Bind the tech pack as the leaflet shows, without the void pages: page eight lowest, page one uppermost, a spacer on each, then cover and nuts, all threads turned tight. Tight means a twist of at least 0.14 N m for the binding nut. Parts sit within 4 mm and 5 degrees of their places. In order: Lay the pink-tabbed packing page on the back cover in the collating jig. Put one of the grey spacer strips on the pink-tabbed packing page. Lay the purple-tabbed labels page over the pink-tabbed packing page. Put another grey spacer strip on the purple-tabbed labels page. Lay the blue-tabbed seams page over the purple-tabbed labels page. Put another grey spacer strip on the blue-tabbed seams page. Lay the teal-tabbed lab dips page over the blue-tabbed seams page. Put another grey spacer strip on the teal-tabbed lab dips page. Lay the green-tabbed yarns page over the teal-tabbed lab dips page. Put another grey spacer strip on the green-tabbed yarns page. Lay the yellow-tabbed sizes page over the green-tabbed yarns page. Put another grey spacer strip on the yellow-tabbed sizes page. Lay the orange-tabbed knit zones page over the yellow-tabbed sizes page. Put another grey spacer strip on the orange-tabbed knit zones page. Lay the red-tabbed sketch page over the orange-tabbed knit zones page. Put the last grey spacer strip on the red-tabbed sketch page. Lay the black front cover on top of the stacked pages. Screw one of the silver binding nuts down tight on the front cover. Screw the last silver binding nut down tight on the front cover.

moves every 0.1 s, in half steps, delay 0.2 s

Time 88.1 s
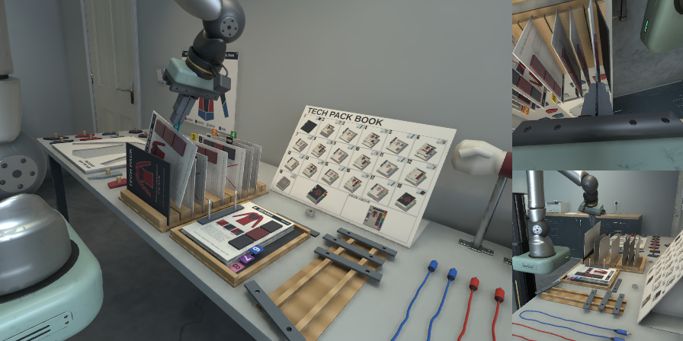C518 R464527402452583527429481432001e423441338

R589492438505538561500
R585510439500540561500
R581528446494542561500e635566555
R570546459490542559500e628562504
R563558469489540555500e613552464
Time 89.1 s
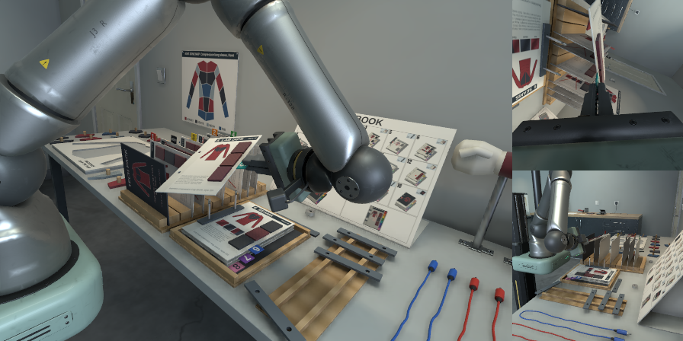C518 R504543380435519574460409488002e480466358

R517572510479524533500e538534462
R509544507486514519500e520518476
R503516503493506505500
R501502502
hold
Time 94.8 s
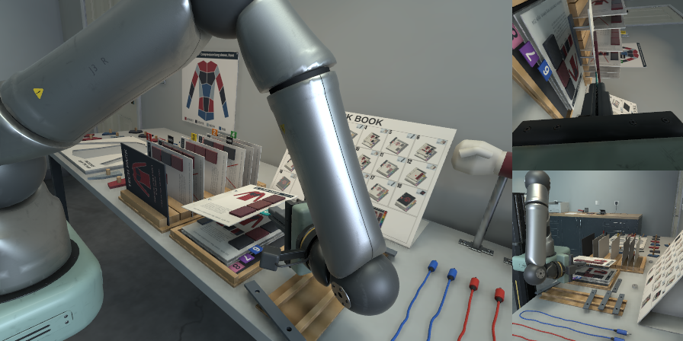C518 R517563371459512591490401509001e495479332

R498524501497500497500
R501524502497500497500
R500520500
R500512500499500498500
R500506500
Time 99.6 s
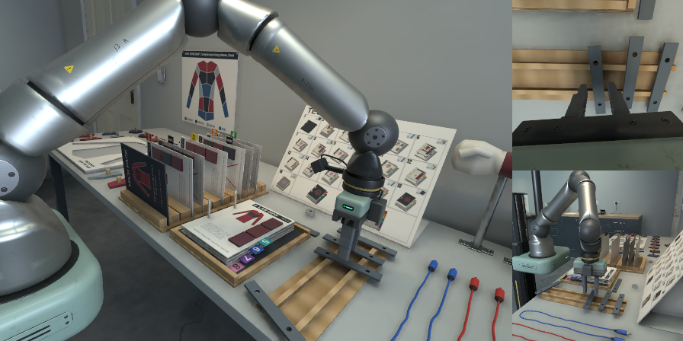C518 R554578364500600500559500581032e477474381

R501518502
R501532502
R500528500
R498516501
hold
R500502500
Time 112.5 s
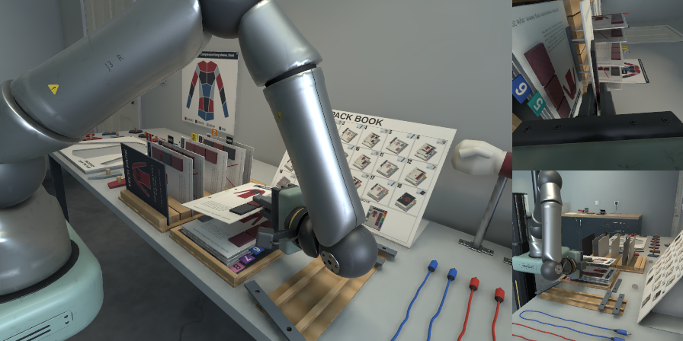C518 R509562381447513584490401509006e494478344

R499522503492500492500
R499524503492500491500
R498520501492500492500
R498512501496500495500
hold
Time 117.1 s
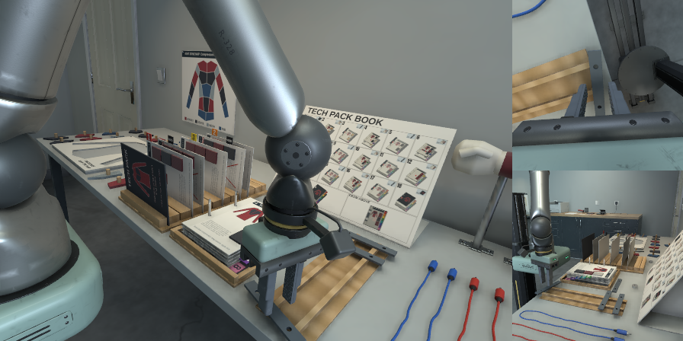C518 R518578329500600500417500445032e460450339

R501516502
hold
R500502500
R500500500500500500468
R500500500
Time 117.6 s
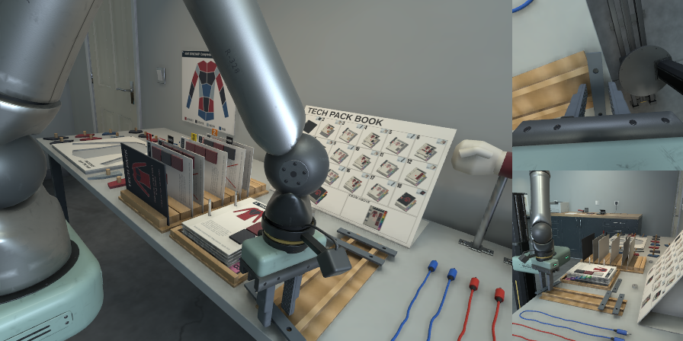C518 R518583329500600500416500446032e464452339

hold
hold
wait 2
R500486500
R501472502500502500500
R501460513503514501500
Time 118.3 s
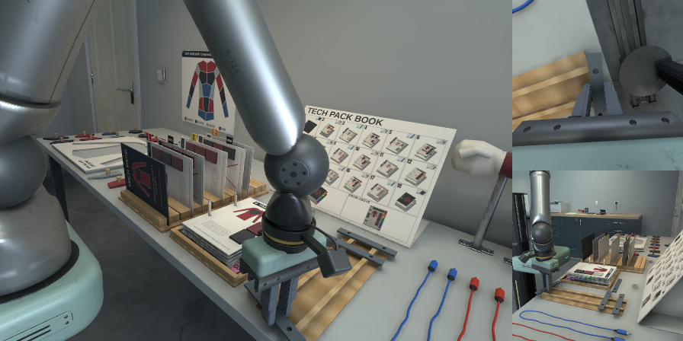C518 R518583329500600500416500446019e464452339

R499454529503528503500
R490456548504540505500
R481460567504548505500
R470468582502554506500
R460476595501558506500
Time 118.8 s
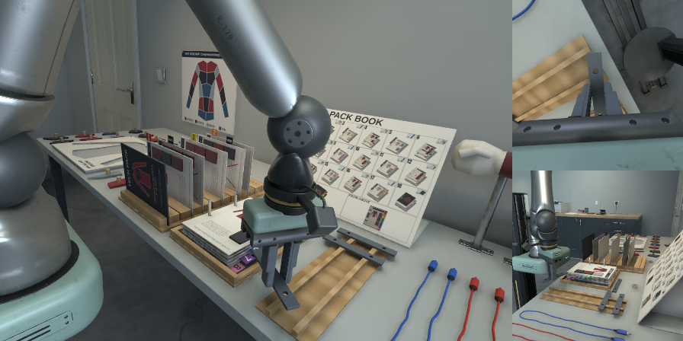C518 R517572337499600503405500467019e456448341

R454482605500560504500
R451486608500562504500
R449490609500562504500
R449492609500560504500
R452494601500554504500
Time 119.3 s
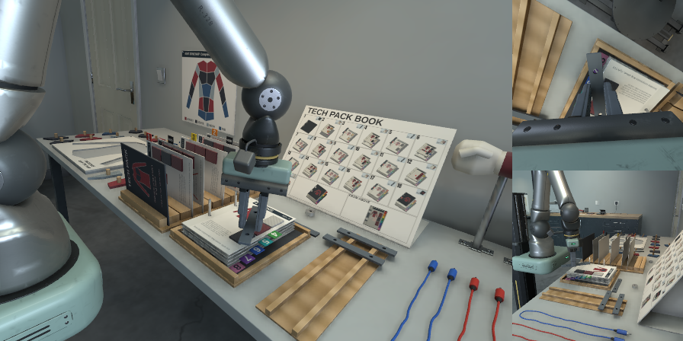C518 R505566365497600504403496523019e444445348

R455496593500550504500
R463498577500542504500
R471500558499532503500
R484500533501518502500
hold
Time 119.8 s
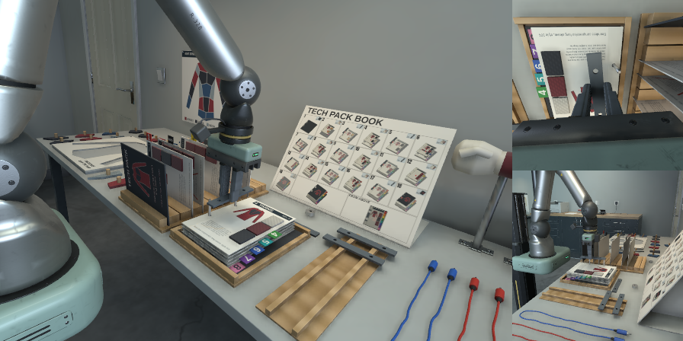C518 R493565389495600504423493564019e439444354

hold
hold
R494500507
R486502513500502500500
R484504513
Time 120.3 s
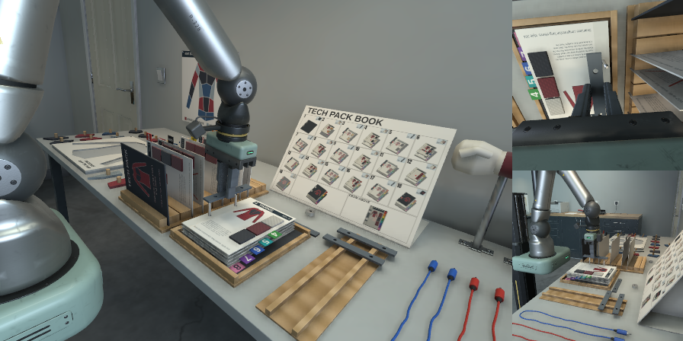C518 R492565392495600505427493568019e439444355

R488504512
R494506507
R498508501
R500512500
R500516500
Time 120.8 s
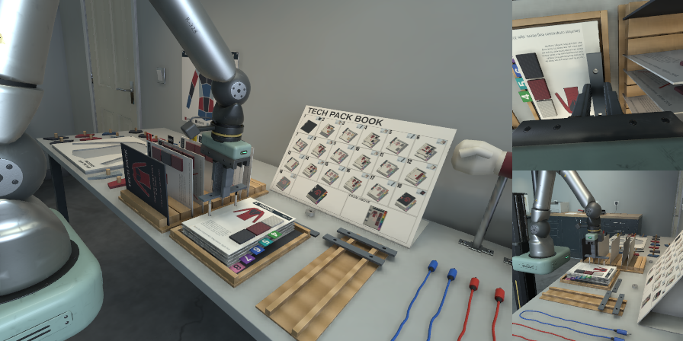C518 R489566395495600505427493568019e438444356

R500522500
R499526498
R500530500
R500532500
R502526499
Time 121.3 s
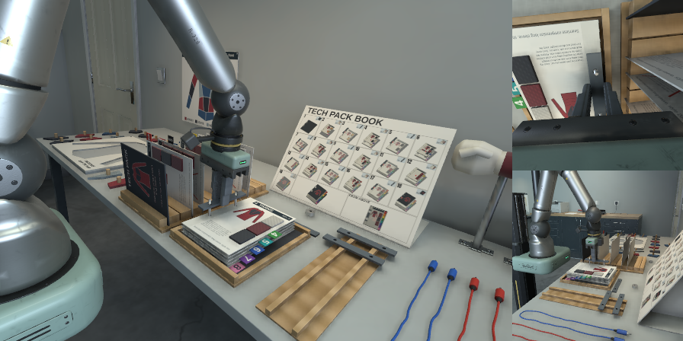C518 R489572395495600505427493568019e441446358

R502514499
R500506500
hold
R499500498
hold
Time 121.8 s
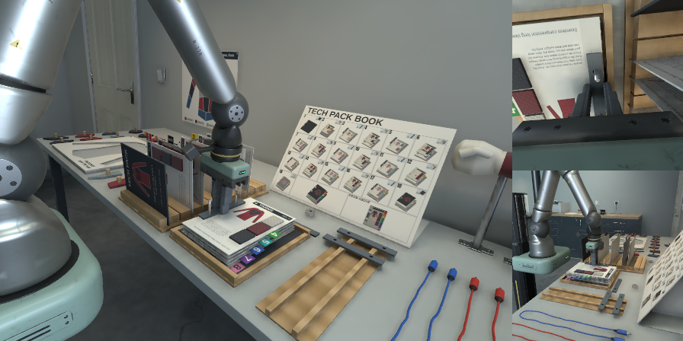C518 R489576395495600505427493568019e444447361

R500500500499500503510
R500500500499500503506
R502500499500500500500
hold
hold
hold
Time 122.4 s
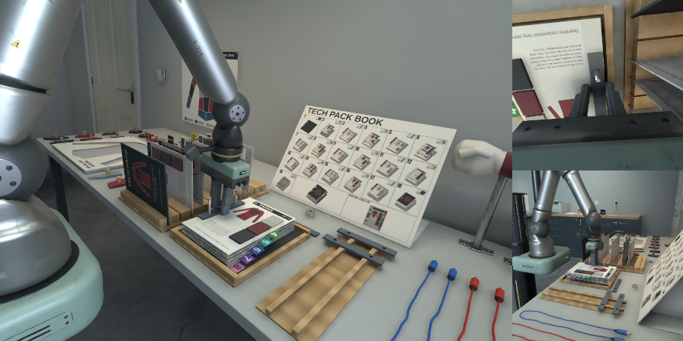C518 R489576395494600505427492568025e445447361

R500480500
R502458499
R503434497
R506416498500498500497
R502412510504484498497
R499420529506468498500
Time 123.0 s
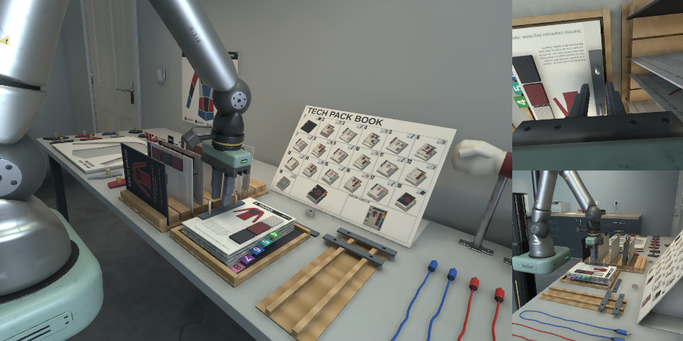C518 R489568395494600505427492568025e440445357

R495430544507454497500
R490436552509446496497
R482444560512438497500
R476454567512432497500
R469468570513430499500
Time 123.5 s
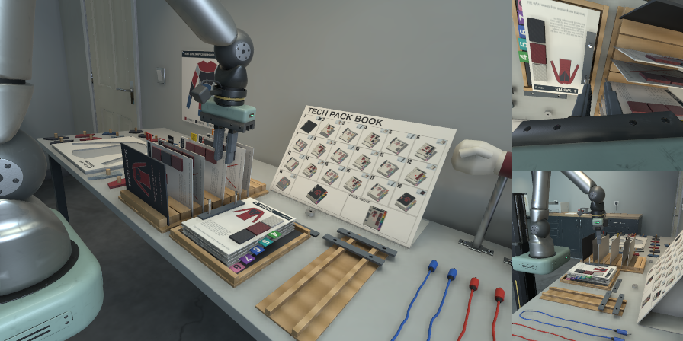C518 R488546403495599509409492540019e431442349

R465478570513430501500
R462488569513430501500
R458496568513430501500
R458502564512434502500
R462506558509440501500
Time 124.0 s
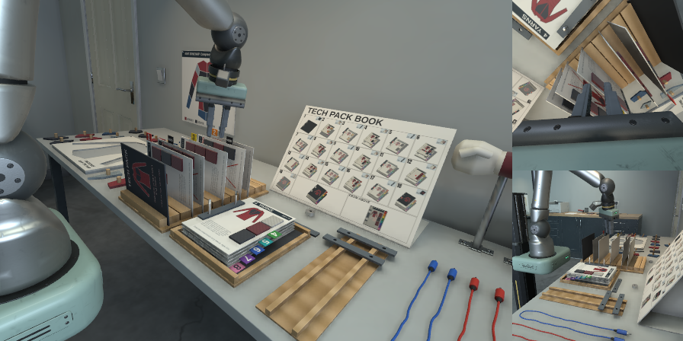C518 R480538422487598515404492474019e432443352

R468508547507448501500
R474508535507460501500
R485506520504478500500
hold
hold
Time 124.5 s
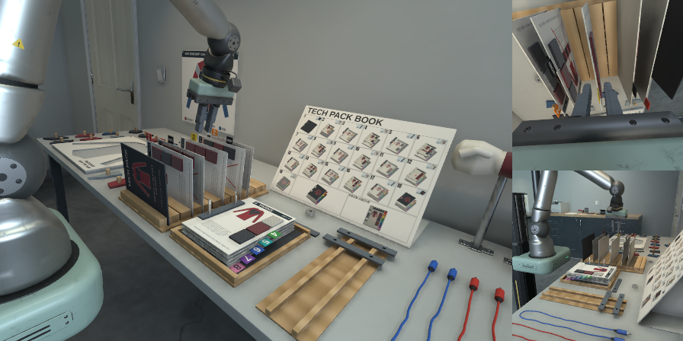C518 R470539436478597514430495428019e436445360

hold
hold
R500514500
R499532498e503504516
R499548498
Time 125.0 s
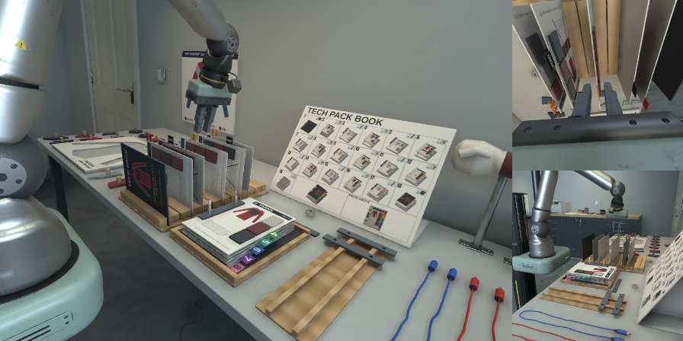C518 R469540437478597514432495426019e436445361

R497556499
R499554498
R499544498500500500496
R497530497502500499500
R497516497504500498500
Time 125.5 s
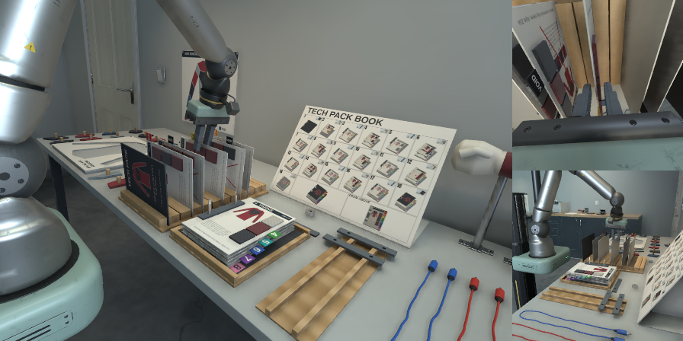C518 R469553436478597514432495426019e439447365

R497506497
hold
hold
R500498500500500500485
hold
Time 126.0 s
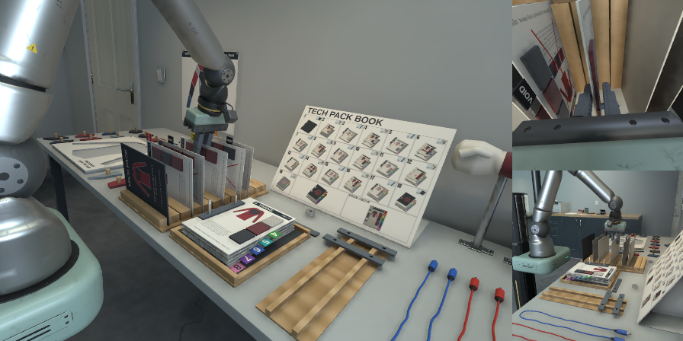C518 R468556436478596515432497426015e440447366

hold
hold
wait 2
R502486499
R502466499
R503440501
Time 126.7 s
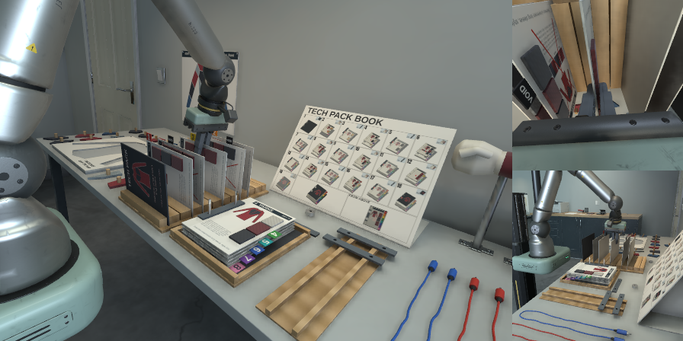C518 R468556436478596515432496426006e440447366

R504422500500502500500
R518424486497510508500
R535438470496520515500
R551456456495528524500
R558468447493534529500
